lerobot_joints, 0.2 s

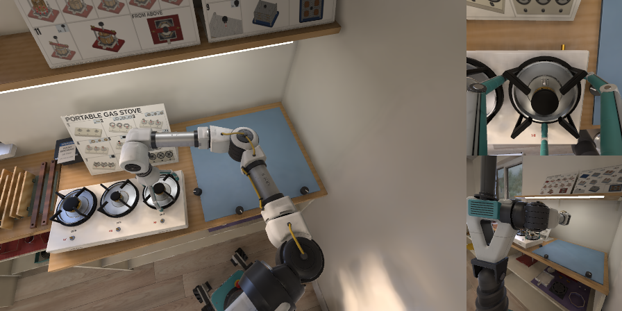R joints 94 24 -82 81 -94 96 26, 590 -14 874, 0 0 -100, -85 -52 0, 154, tips 0 -81 201, 72 42 200, -73 43 200. Torso joints 258. Base. Head -39 60. Camera 136 -47 1765, 38 -31 -87, -63 -77 0
{"j1.pos": 94.0, "j2.pos": 23.7, "j3.pos": -82.1, "j4.pos": 81.0, "j5.pos": -93.8, "j6.pos": 96.1, "j7.pos": 25.6, "grip.pos": 88, "thumb_x.pos": 0.0, "thumb_y.pos": -81.3, "thumb_z.pos": 200.6, "index_x.pos": 72.0, "index_y.pos": 42.2, "index_z.pos": 200.5, "middle_x.pos": -73.4, "middle_y.pos": 43.2, "middle_z.pos": 199.7, "t1.pos": 258.1, "forward.pos": 0.0, "left.pos": 0.0, "turn_left.pos": 0.0, "pan.pos": -39.4, "tilt.pos": 60.2}

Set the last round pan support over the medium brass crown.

{"j1.pos": 93.9, "j2.pos": 23.7, "j3.pos": -82.1, "j4.pos": 81.1, "j5.pos": -93.8, "j6.pos": 96.0, "j7.pos": 25.7, "grip.pos": 73, "thumb_x.pos": 0.0, "thumb_y.pos": -76.8, "thumb_z.pos": 201.6, "index_x.pos": 63.6, "index_y.pos": 38.7, "index_z.pos": 202.0, "middle_x.pos": -65.3, "middle_y.pos": 38.7, "middle_z.pos": 201.2, "t1.pos": 258.2, "forward.pos": 0.0, "left.pos": -0.1, "turn_left.pos": 0.0, "pan.pos": -39.4, "tilt.pos": 60.2}
